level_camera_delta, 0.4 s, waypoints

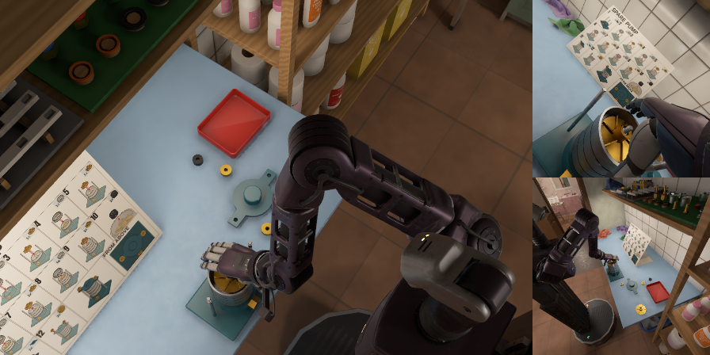R -59 1167 303, -7 100 3, -91 -7 40, 81, tips 13 -23 95, 18 103 96, 3 103 97, -11 103 93, -24 100 76. Base. Camera 1305, 1 91 41, 100 -1 0

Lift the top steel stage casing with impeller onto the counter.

R500504500500500500500t500502502i500496503m500498502r500498502l500498502 B500500500
